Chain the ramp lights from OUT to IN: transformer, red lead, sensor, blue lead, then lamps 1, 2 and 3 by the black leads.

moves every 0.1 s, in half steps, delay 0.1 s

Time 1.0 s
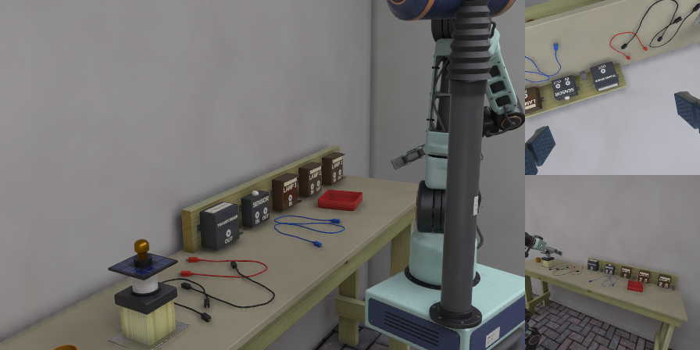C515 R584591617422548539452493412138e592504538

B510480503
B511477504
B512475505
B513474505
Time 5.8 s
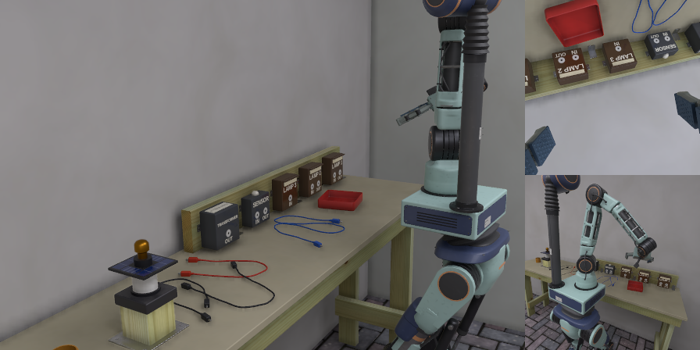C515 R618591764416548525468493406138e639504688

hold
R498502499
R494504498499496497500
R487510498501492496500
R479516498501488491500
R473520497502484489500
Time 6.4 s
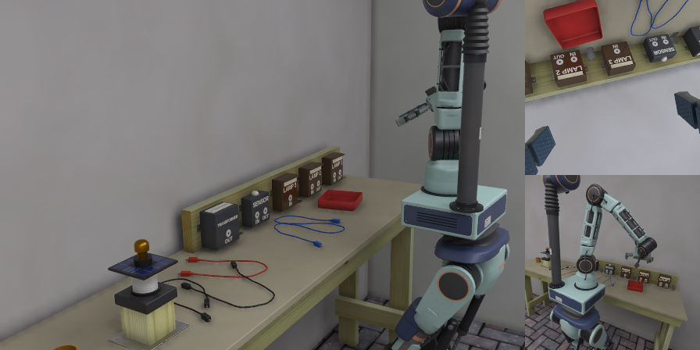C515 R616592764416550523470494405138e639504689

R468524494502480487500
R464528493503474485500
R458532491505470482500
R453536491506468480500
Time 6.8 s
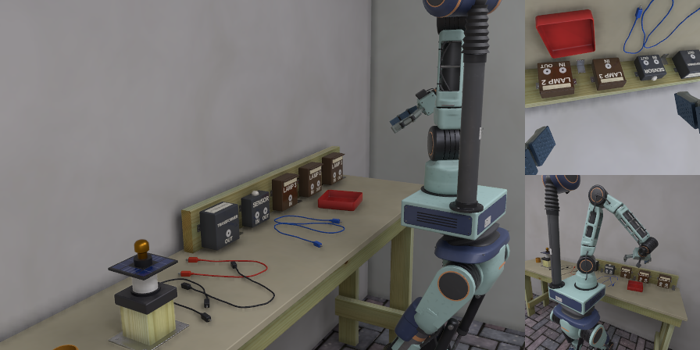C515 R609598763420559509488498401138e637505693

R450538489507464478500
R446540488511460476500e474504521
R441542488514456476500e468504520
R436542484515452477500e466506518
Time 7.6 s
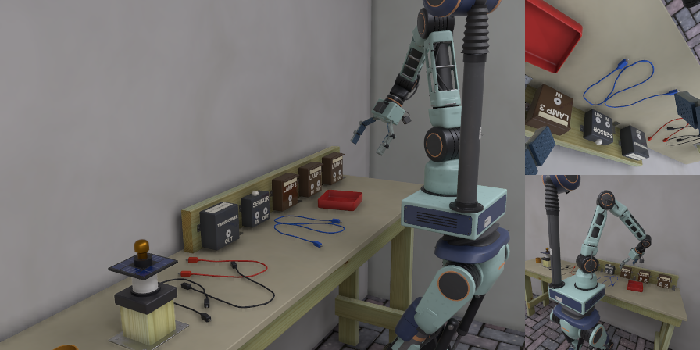C515 R583616757451584479555512418138e624507701

R412534481528440483500e452508500
R406532476532436485500e450508496
R399528472532436488500e449508490
R393522466532436492500e448508485
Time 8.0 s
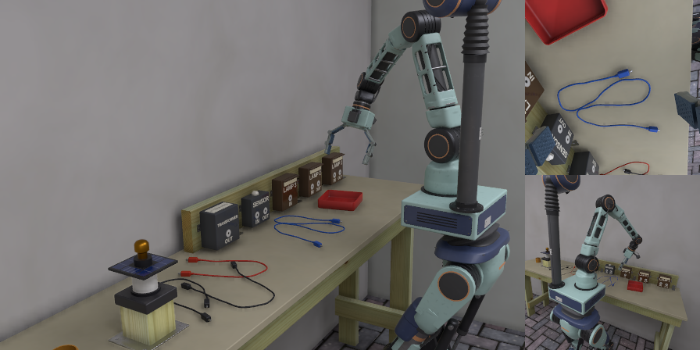C515 R566622753470593479585516450138e616509701

R387520457532434495500e447510479
R381518448533434498500e450510474
R379514437531434501500e453510469
R375508425531434504500e455510463
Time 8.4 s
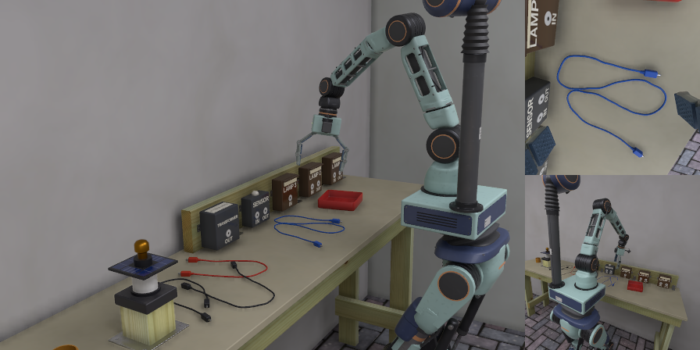C515 R542627744483598491599517501138e604511698

R376506411530436505500e458510458
R381504400528438509500e462510456
R387502392524438511500e466510454
R395498383522440510500
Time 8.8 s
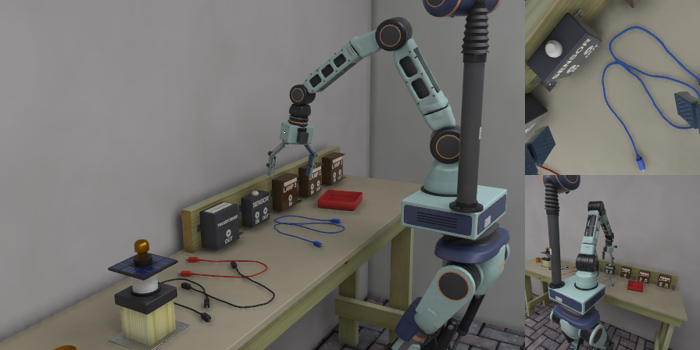C515 R515628726481598504585514551138e594514689

R407496379521446512500
R417496376517450514500
R428496376516452513500
R439494381514456512500e488510453
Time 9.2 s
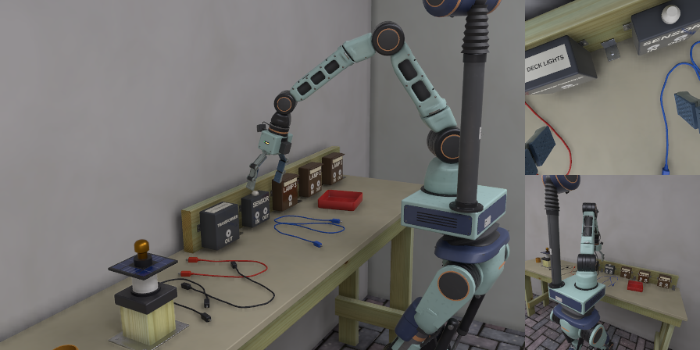C515 R492627696469595510551508586138e586517677

R451496386511460512500e491508456
R461494395509464511500
R471494406506470509500
R476496420504476508500
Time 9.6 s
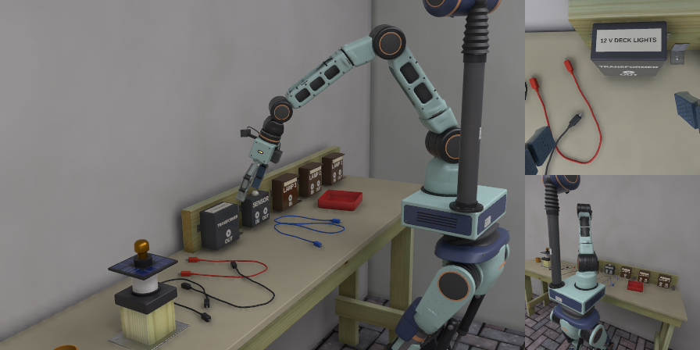C515 R482626672459591508523502597138e585519668

R483496439504480508500
R490498453504484505500
R495498471501492503500
R496500488499496502500
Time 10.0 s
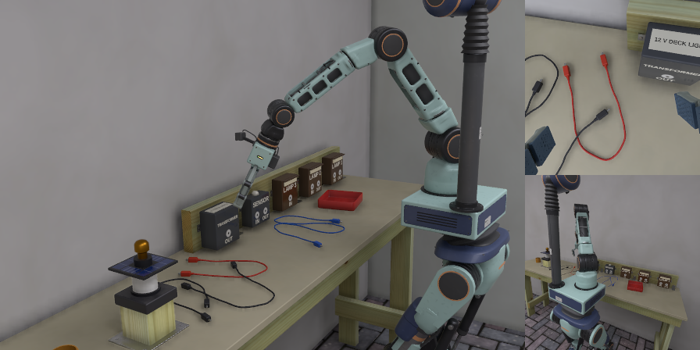C515 R479626660455589505511500599138e584519665

R499500497
hold
hold
R494502501500500500460
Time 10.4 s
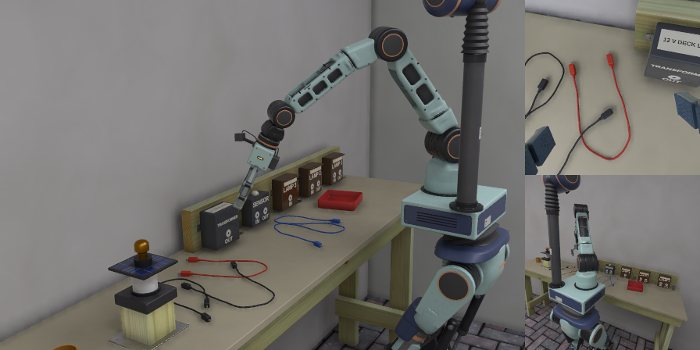C515 R478625658454589504509500600138e584519665

R469510503500500500460
R441522506500500500460
R420540509500500500460
R412550509500500500460
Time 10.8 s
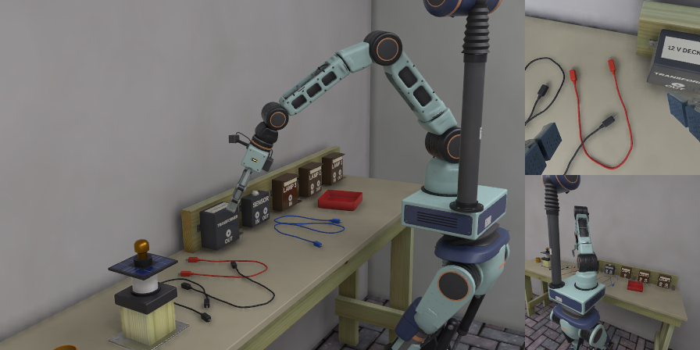C515 R469629659455589504509500600113e575527665

R412558509500500500460
R418564508501500503460
R438562507501500503464
R455556504
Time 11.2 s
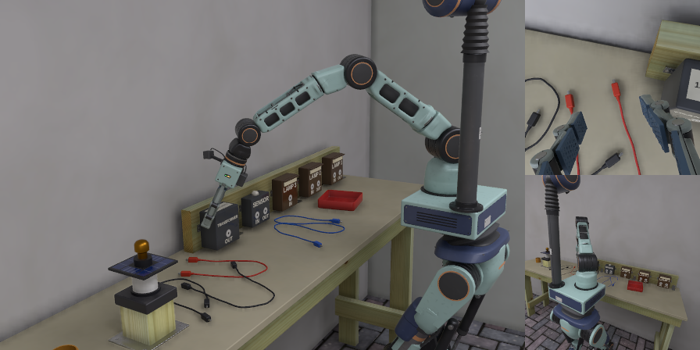C515 R451642661455589504509500600055e560544666

R472542503
R486528503
R494516501
R496512499
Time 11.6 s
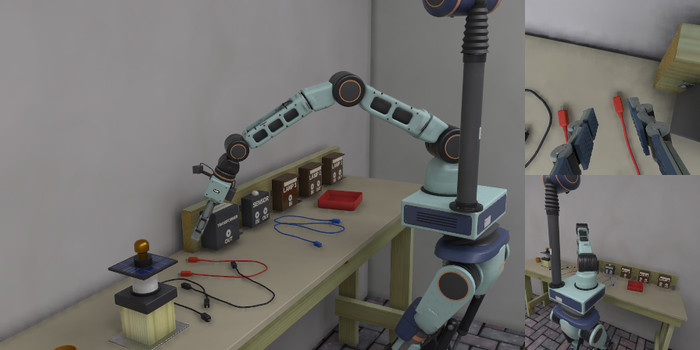C515 R446650661455589504509500600041e556550666

hold
R500502500
hold
hold
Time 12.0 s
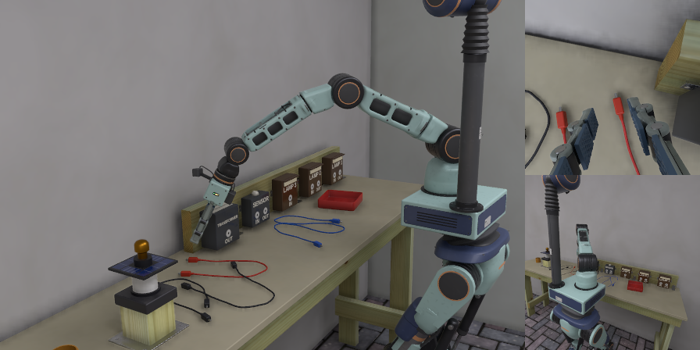C515 R445651661454589504509500600041e555551666

R497522493
R494544487
R493548488499502502500
R493534496499502502500
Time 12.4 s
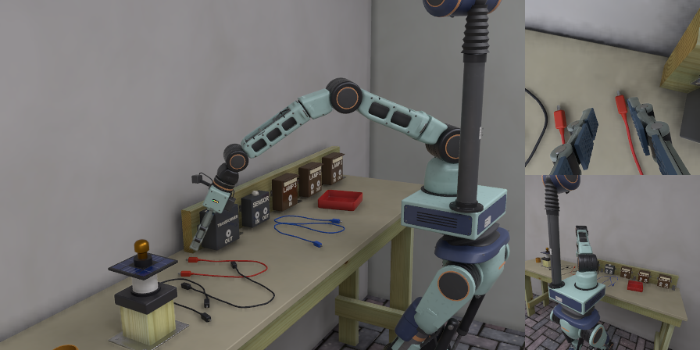C515 R444658660454589504509500600041e553555664

R496520499
R496514499
hold
hold
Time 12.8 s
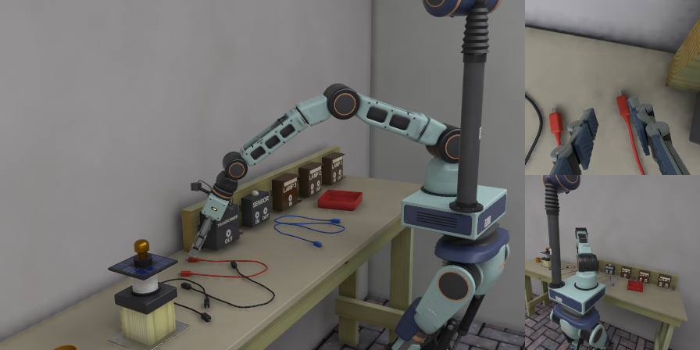C515 R444661659454589504510500600041e552558664

hold
hold
R500514512500500500496
R498526521500500500492
R498528518
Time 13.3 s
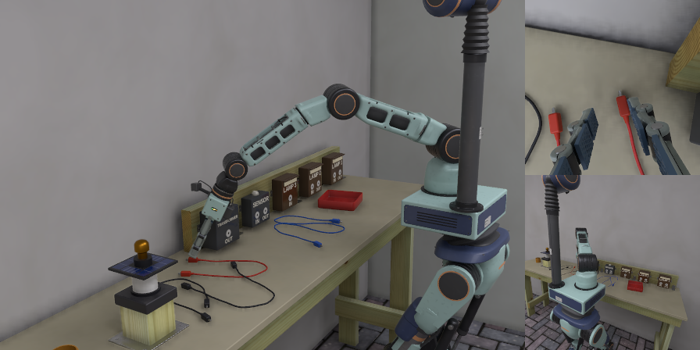C515 R444663661454589504510500600038e551560665

R496522509500500500495
R496514502
R497510501
R500506500
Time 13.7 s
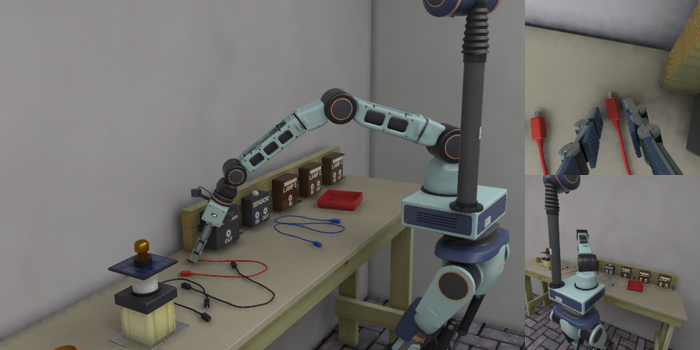C515 R443667663454589504510500600029e550562666

R500502500
hold
R500500500500500500471
hold
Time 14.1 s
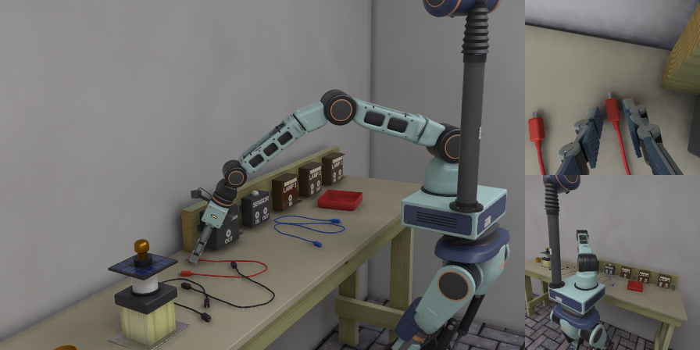C515 R443668663454589504510500600029e550562666

hold
hold
hold
hold
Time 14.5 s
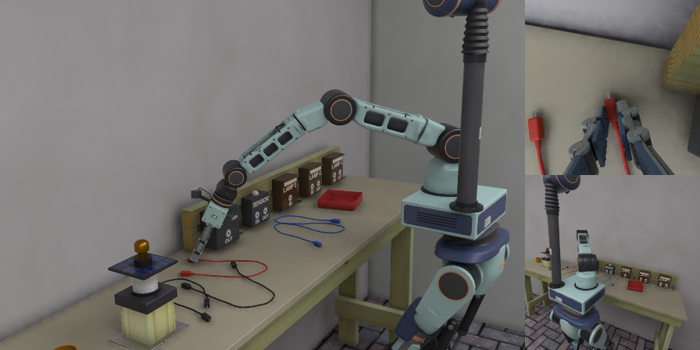C515 R443668663454589504510500600013e550562666

hold
hold
R512472496500502500500
R529444495500508500500
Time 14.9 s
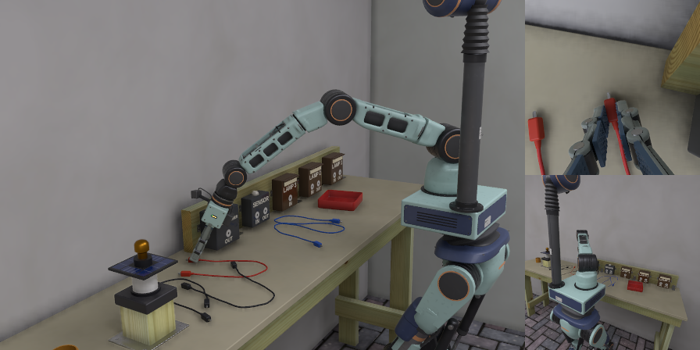C515 R443668663454589504510500600013e550562666

R553432504501516498500
R572440514501522498500
R583458526501526498500
R591476536501530498500
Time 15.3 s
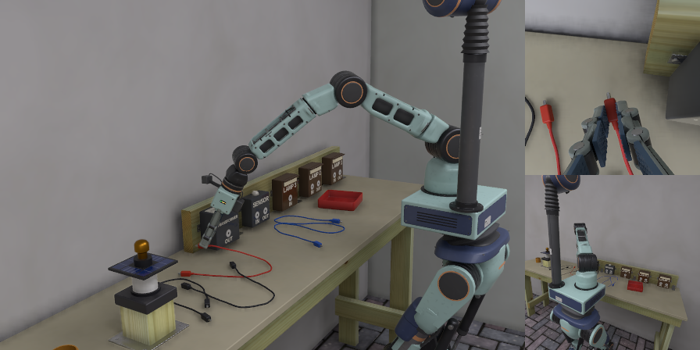C515 R456654664454588510522500598013e562543660

R592494542501532498500
R588502544501532498500
R572510543501528498500
R551516539501524498500
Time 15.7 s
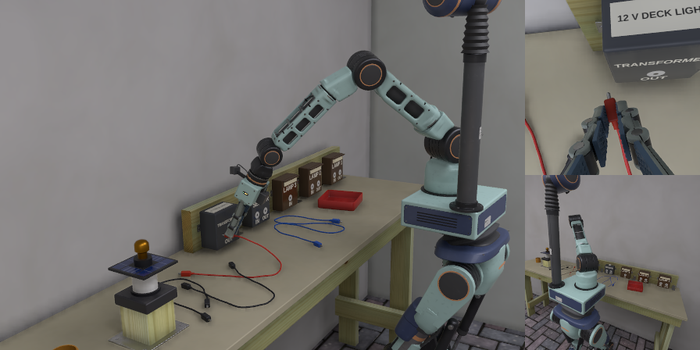C515 R473653672458589518541501591013e569535654

R529520529501518498500
R508518517501512498500
R500516512501508498500
R497510505
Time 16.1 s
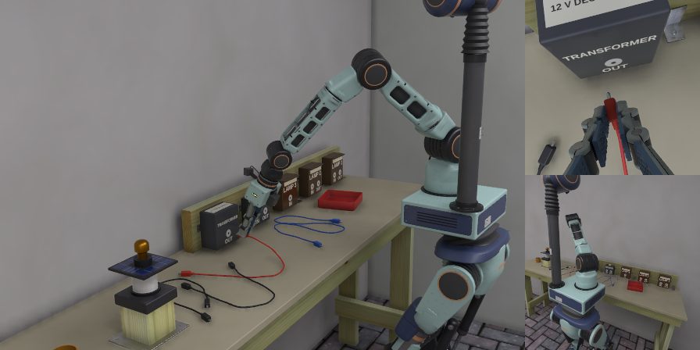C515 R480657678461589524553500585013e570536651

R498504503
hold
hold
hold
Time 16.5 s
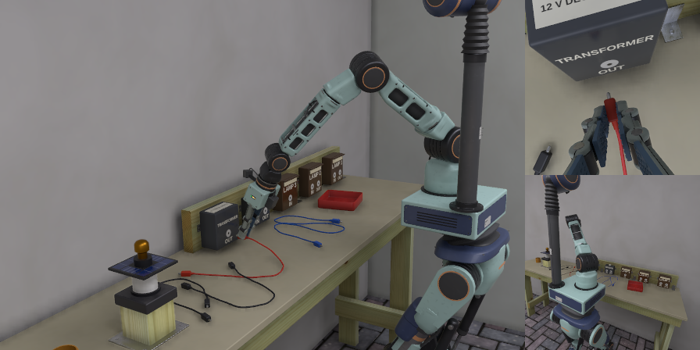C515 R480658679462589525554500584013e569537651

R493498510
R486498522
R482500527
R482500524
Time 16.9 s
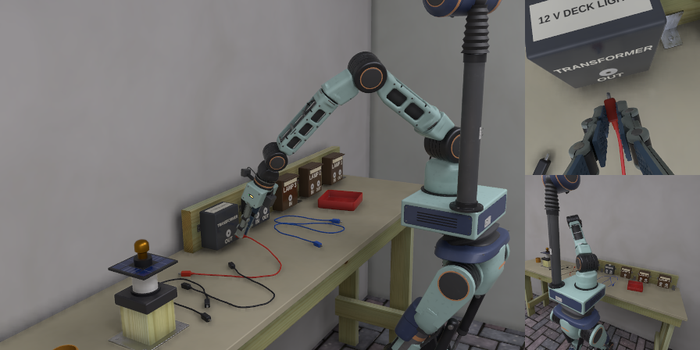C515 R478658682462589525554500584013e568537652

R481500518
R481504514
R483506511
R487506508
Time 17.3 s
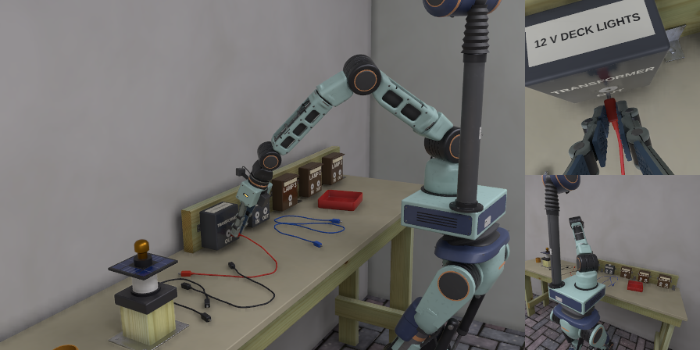C515 R474658686462589525554500584013e565539656

R486504510501500503500
R481502511
R474502514501500503500
R468502520
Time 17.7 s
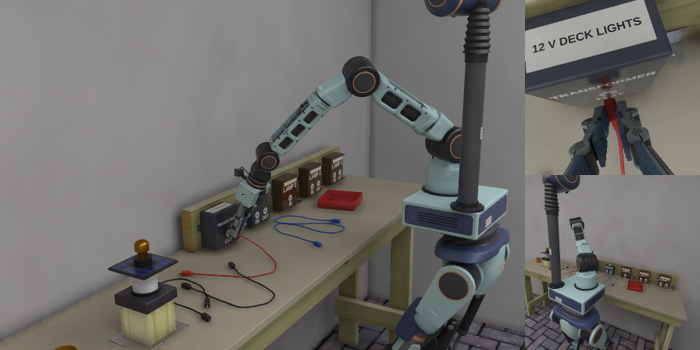C515 R473659687463589525555499583013e564541657

R469502518
hold
hold
R489502505501498503500
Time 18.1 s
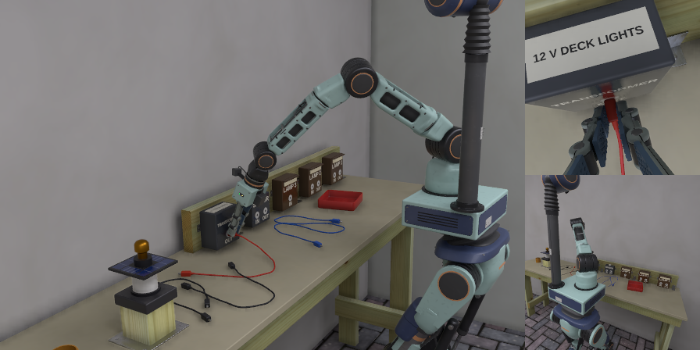C515 R471659688463589525555499583013e563541658

R500500500499498502500
R501500498
hold
hold
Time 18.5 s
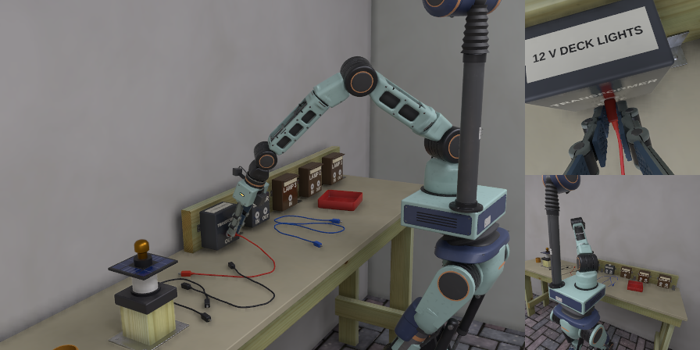C515 R472659688462589525555500584013e564540658

hold
hold
R502500497
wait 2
R501500496499500497528
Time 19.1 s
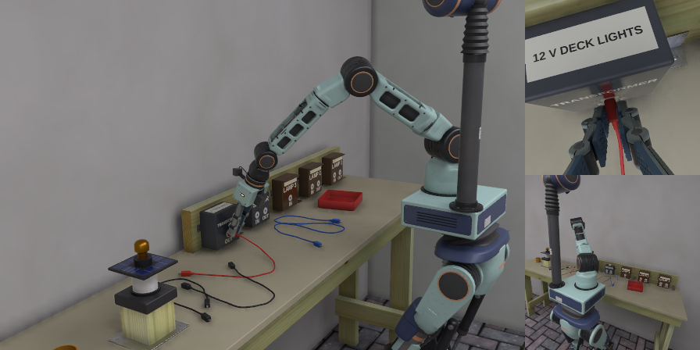C515 R472659688462589525555500584013e564541658

hold
R501500498
hold
hold
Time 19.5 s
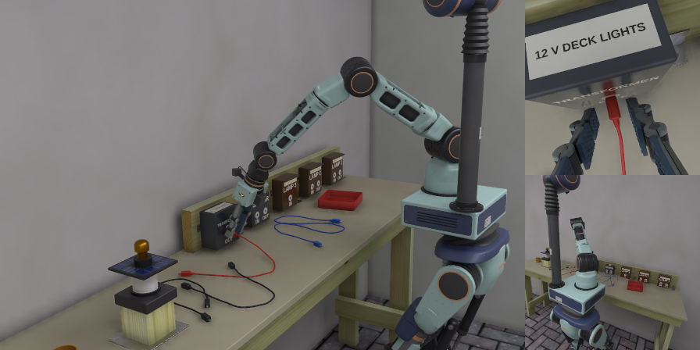C515 R472659687463590525555500584041e564541658

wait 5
R499500502
hold
hold
hold
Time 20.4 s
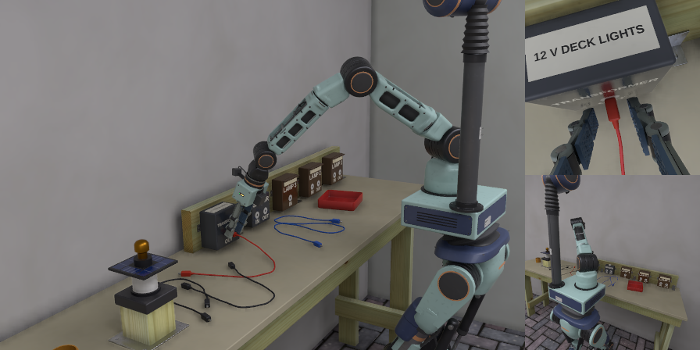C515 R472659687463590525555500584041e563541658

R507470486500496500500
R511444464500490500500
R497438438500484500500
R477454418498478499500
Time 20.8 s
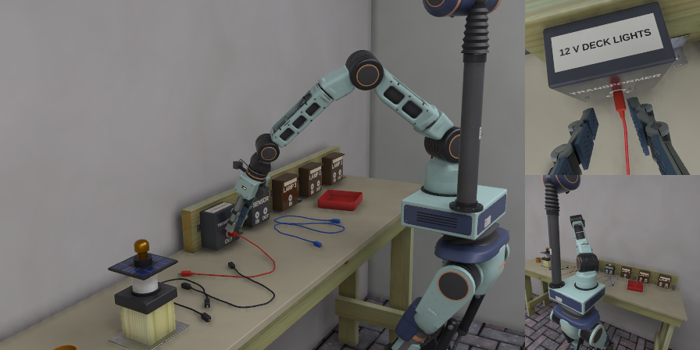C515 R473651682461589523550500586041e567536658

R457472409498476499500
R445490409500476500500
R439506407501474498500
R437512410498474499500
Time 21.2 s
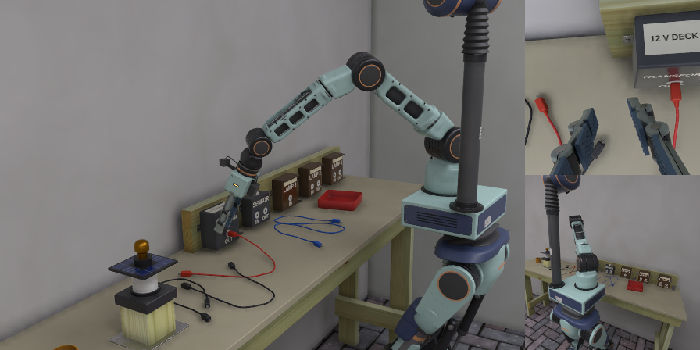C515 R463646663459590515534499594041e567537655

R435518414498474499500
R435524417500474500500
R445532428499476502500
R455534444497480501500
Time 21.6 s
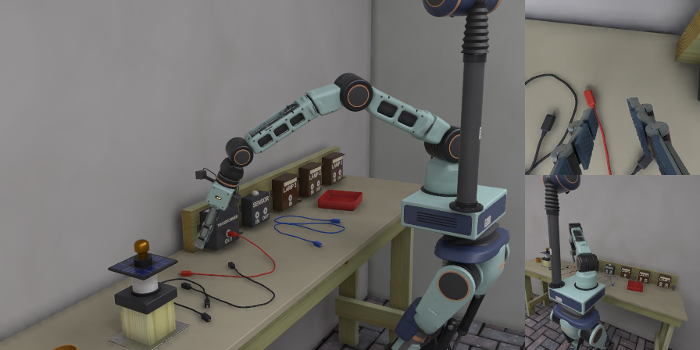C515 R449650644458590508516499599041e558550653

R470532466497486501500
R482528483499492502500
R491518492499494502500
R495510497
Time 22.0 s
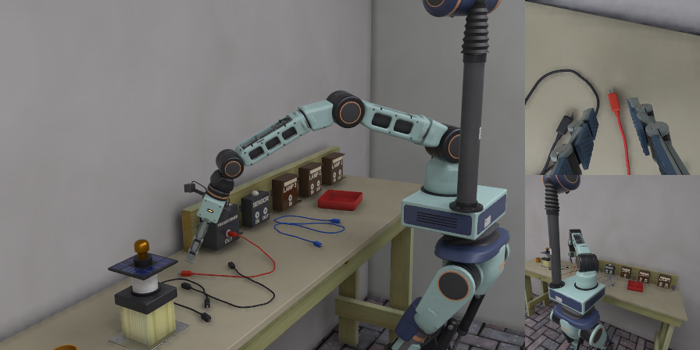C515 R443656637458590503506499600041e553563653

R497506501
hold
hold
hold
R495524504499500502496
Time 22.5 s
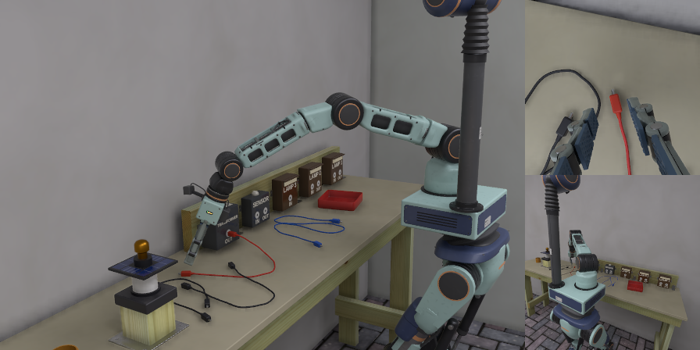C515 R443657637457590503506500600041e552563654

R488546507501498503492
R487550506
R492532502499500502496
R497522501
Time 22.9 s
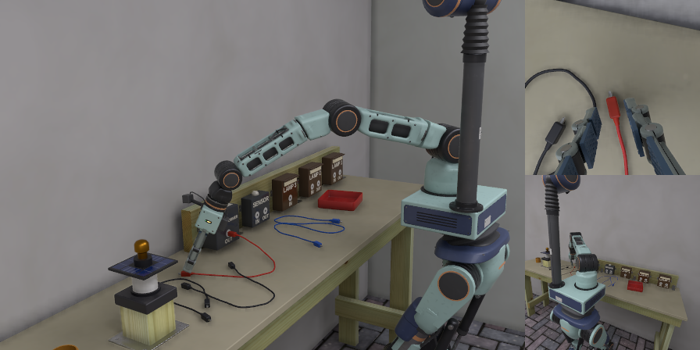C515 R441665638456590502505500600033e550569654

R497514501
hold
hold
R500500500500500500471
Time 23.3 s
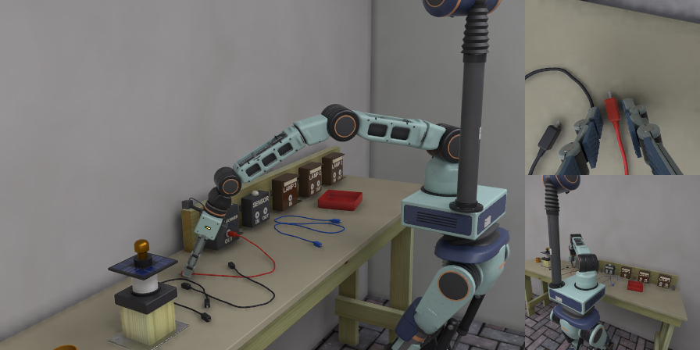C515 R440668638456590502505500600029e550571654

hold
hold
hold
hold
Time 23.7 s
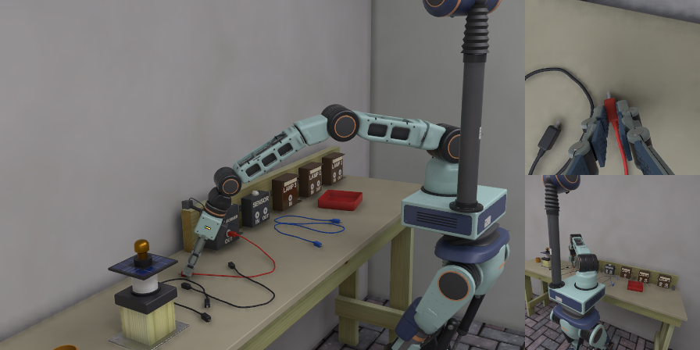C515 R440668638456590502505500600013e550572654

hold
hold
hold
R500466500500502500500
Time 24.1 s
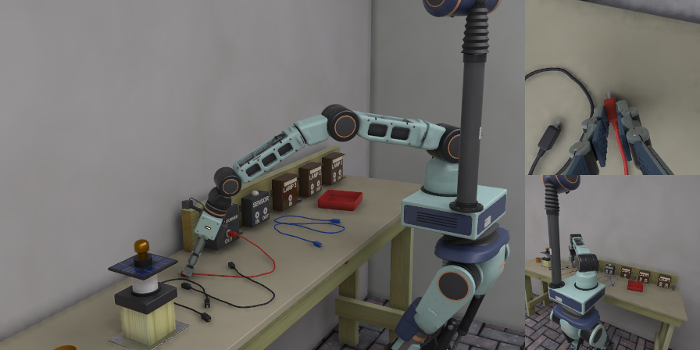C515 R440668638456590502505500600013e550572654

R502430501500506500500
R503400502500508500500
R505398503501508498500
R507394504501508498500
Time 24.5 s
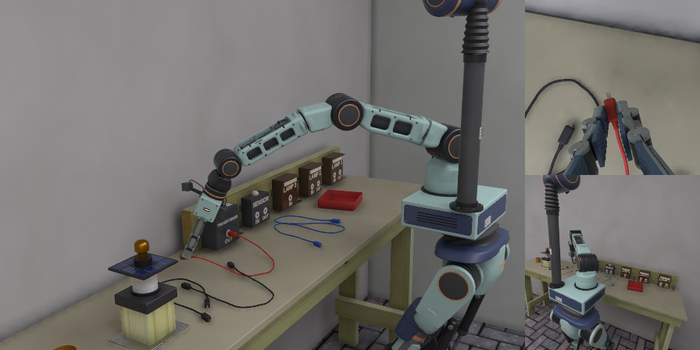C515 R441652639456590504509500600014e552564654

R511394505500508500500
R514392507500508500500
R518394509501508498500
R522398517501508498500
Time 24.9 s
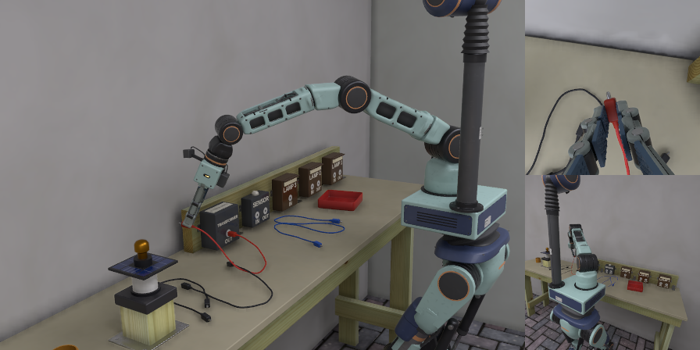C515 R444629640456590506515500599013e557552654

R532404528500510500500
R544418546500510500500
R554434560501510498500
R561452571501512498500
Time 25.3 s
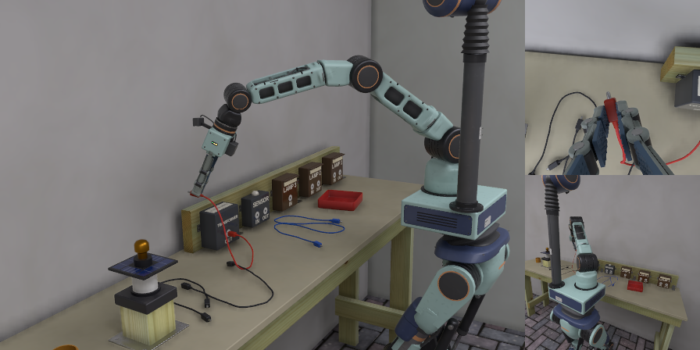C515 R453608650457590510523500597013e569534658

R565466579501512498500e561436521
R568480583499510497500
R568490583499510497500
R568498586501510498500
